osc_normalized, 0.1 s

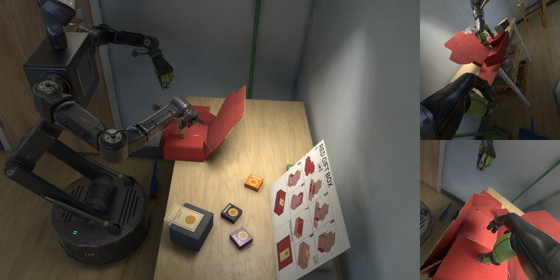R 494 -62 873, 1 -2 -100, 14 99 -2, 58, tips 16 9 126, 24 82 125, 6 82 125, -10 40 66, -21 39 60. L 352 297 846, 11 -18 -98, -59 78 -21, 9, tips 15 -35 125, 24 -59 125, 6 -59 125, -9 -40 66, -21 -40 59. Base. Camera 640 -1244 1888, -2 74 -67, 100 5 2

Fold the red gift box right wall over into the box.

[0.000, 0.004, 0.008, 0.000, 0.000, 0.000, -0.31, 0.000, 0.000, 0.000, 0.000, 0.000, 0.000, 0.000, 0.000, 0.000, 0.000, 0.000, 0.000, 0.000, 0.000, 0.000, 0.000, 0.000, 0.000, 0.000, 0.000, 0.000, 0.81, 0.000, 0.000, 0.000, 0.000, 0.000, 0.000, 0.000, 0.000, 0.000, 0.000, 0.000, 0.000, 0.000, 0.000, 0.000, 0.000, 0.000, 0.000]
